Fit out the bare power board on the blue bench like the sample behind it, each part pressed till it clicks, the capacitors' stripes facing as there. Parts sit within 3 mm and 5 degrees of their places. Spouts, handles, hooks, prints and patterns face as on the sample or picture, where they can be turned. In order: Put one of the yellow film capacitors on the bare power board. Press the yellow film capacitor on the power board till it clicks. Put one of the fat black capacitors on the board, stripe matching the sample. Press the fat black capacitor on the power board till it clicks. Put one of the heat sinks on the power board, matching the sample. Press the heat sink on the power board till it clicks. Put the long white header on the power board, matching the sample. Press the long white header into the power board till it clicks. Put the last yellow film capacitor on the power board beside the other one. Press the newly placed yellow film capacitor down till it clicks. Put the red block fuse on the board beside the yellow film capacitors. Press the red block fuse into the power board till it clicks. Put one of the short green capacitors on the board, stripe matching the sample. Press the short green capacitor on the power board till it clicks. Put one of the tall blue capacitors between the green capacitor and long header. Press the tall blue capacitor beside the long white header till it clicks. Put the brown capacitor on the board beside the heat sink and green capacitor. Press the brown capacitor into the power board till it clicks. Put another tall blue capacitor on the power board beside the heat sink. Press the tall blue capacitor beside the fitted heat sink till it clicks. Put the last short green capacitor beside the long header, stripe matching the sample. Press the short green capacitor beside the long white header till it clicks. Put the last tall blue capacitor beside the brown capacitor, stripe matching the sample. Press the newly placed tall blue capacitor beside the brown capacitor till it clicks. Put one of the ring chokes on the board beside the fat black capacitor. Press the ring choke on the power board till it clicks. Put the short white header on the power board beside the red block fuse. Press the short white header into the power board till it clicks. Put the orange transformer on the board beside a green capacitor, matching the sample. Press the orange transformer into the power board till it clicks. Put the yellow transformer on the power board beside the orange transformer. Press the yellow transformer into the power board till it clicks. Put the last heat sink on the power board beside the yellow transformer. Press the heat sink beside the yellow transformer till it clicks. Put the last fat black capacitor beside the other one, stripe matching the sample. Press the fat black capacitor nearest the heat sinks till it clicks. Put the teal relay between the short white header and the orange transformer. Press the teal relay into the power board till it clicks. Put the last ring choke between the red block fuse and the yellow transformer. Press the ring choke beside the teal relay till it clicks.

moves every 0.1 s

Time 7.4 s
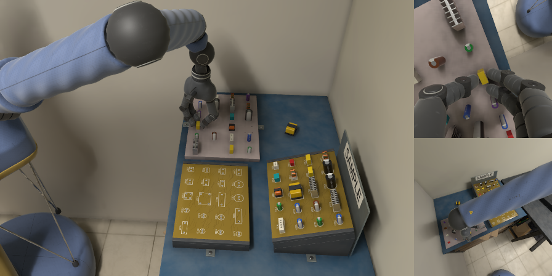C542 R495724524495600500413496550011t500482677i515516678m485516678e467592429

Rt500505500i500495500m500495500
Rt500502500i500495500m500495500
Rt500500499i500500499m500495500
Rt500502499i500498499m500499500
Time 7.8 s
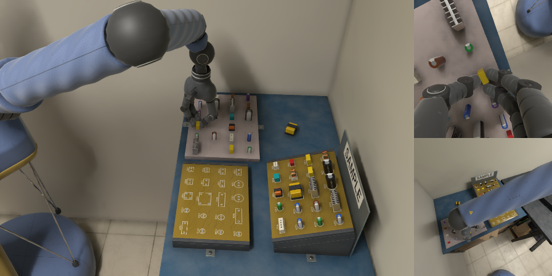C542 R495724524495600500413496550004t500485677i515513679m485510678e467592429

Rt500504499i500497499m500500499
hold
Ri500496499
hold
